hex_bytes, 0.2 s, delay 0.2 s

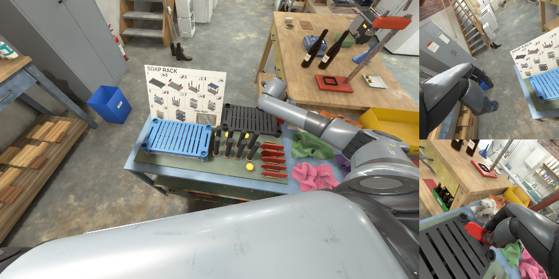R 373 577 518, 7 100 1, 97 -7 24, 0, tips 16 39 123, 24 53 125, 6 54 124, -13 42 57. L -452 156 277, 0 100 0, 17 0 -99, 20, tips 17 -21 123, 26 -71 125, 6 -44 75, -13 -40 67. Base. Head -10 59. Camera 705, 0 86 52, 100 0 0

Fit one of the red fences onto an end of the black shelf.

80A8788327F07D99AFFFF800800800800800800800800800800800800800800800800800800CB2800800800800800800800800800800800800800800800800800
